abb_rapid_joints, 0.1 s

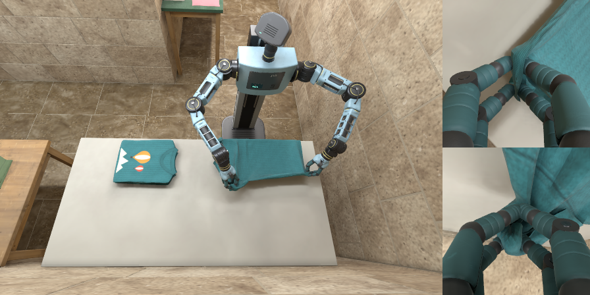R joints 74 40 -77 73 -100 54 86, 666 -184 107, 47 33 -82, -57 82 0, 0, tips 19 0 130, 19 7 133, -19 4 132, -19 -14 132. L joints 97 61 -116 88 -67 38 -121, 584 276 83, 41 -41 -82, -71 -70 0, 0, tips 19 5 132, 19 -9 132, -19 -8 133, -19 8 133. Torso joints 666. Base. Camera 934 -284 1226, -40 3 -91, 1 100 3
T_ROB_R: MoveAbsJ [73.9,40.2,-76.7,73.0,-100.2,54.0,86.2], vmax, fine, tool0;
T_ROB_R: g_MoveTo 0.0;
T_ROB_R: Set_thumb [18.6,-0.4,129.9];
T_ROB_R: Set_index [18.6,7.5,132.6];
T_ROB_R: Set_middle [-18.6,3.7,131.8];
T_ROB_R: Set_ring [-18.6,-13.9,131.7];
T_ROB_L: MoveAbsJ [97.4,61.0,-116.3,88.1,-67.4,38.3,-121.0], vmax, fine, tool0;
T_ROB_L: g_MoveTo 0.0;
T_ROB_L: Set_thumb [18.8,5.4,132.0];
T_ROB_L: Set_index [18.6,-9.2,132.2];
T_ROB_L: Set_middle [-18.6,-8.3,132.9];
T_ROB_L: Set_ring [-18.6,7.7,133.0];
Set_torso [665.8];
Set_base [0.0,0.0,0.0];

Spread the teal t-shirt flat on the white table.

T_ROB_R: MoveAbsJ [73.9,40.1,-76.7,72.8,-100.2,54.0,86.2], vmax, fine, tool0;
T_ROB_R: Set_thumb [18.6,35.8,95.6];
T_ROB_R: Set_index [18.6,-43.0,71.5];
T_ROB_R: Set_middle [-18.6,-45.5,69.4];
T_ROB_R: Set_ring [-18.6,38.6,75.9];
T_ROB_L: MoveAbsJ [97.4,60.9,-116.3,88.0,-67.4,38.3,-121.0], vmax, fine, tool0;
T_ROB_L: Set_thumb [18.6,-35.4,95.2];
T_ROB_L: Set_index [18.6,42.4,71.5];
T_ROB_L: Set_middle [-18.6,42.5,71.0];
T_ROB_L: Set_ring [-18.6,-43.1,71.1];
Set_base [-0.2,-0.1,0.0];
